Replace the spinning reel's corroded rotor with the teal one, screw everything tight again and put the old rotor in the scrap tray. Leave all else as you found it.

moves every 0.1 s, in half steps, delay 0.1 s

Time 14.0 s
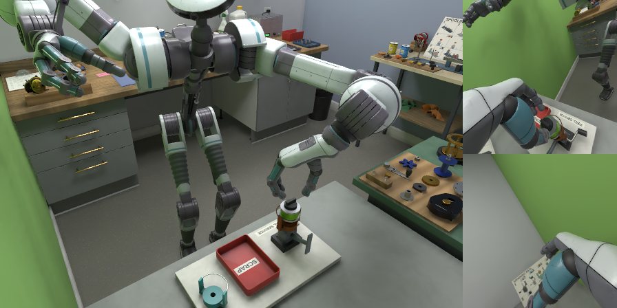C533 R434552407589538473479482404119t521486652i530630654m506630655e335501537 L538629413499600498598501481040t522473653i534412654m509412654e608599501

L499508498503584498500e438480433
L497508499502576496500e448460445
L497508499501564497500e461444458
L499508498501548497500e472444470
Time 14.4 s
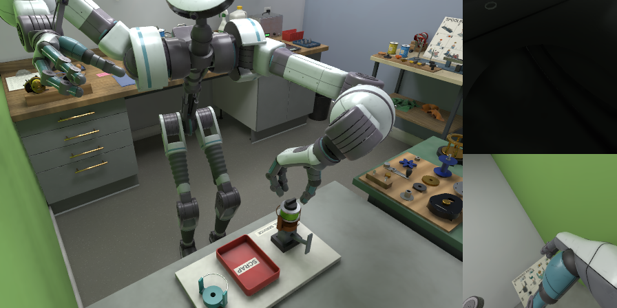C533 R434552407589538474479482404119t521486652i530630654m506630655e335500537 L538631413499600499571500429040t522473653i534412654m509412654e598592489

L500506500501532497500e480458479
L500504500501518497500e488472488
L500500500501510497500
hold
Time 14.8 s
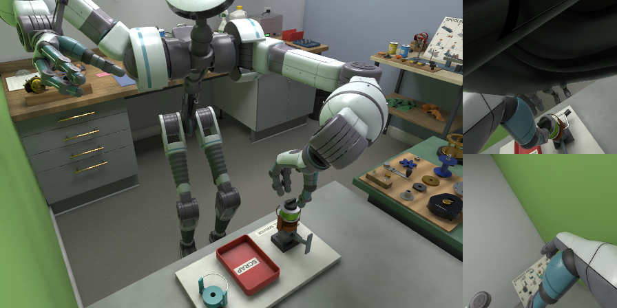C533 R434552407589538474479482404119t521486652i530630654m506630655e334501537 L538633413500600500554500416040t522473653i534412654m509412654e595586486

hold
hold
L500506500e500490500
L499510498e500486500
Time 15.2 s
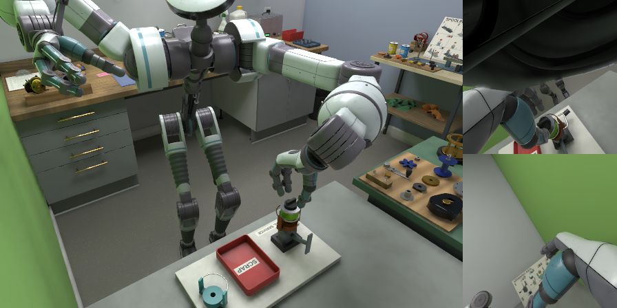C533 R434552407589538474479481404119t521486652i530630654m506630655e334501537 L538633413500600500553500415040t522473653i534412654m509412654e595585486

Re501496497 L499510498e501486502
L500510500e501490502
Le501490502
hold
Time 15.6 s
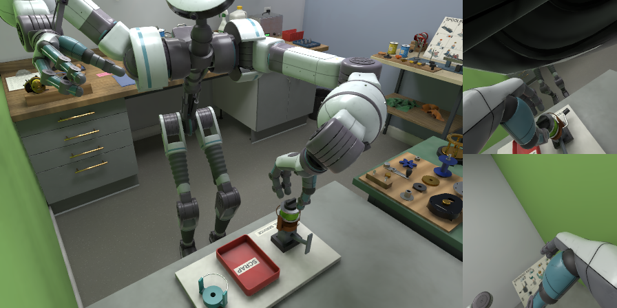C533 R434552407589538474479482404119t521486652i530630654m506630655e334501537 L538635413501600500553500415040t522473653i534412654m509412654e595582486

hold
hold
hold
L500504500
L500508500
